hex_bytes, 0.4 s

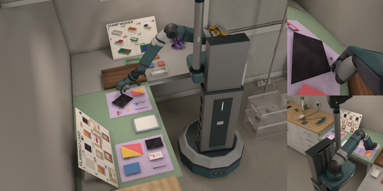R -281 1348 1550, -23 97 -2, -97 -23 -8, 0, tips 21 44 80, 18 46 124, 7 44 75. Base. Camera 1360, -6 67 74, 100 9 0

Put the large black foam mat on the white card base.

7E485F73B806812810FFF800800800800800800800800800800800800
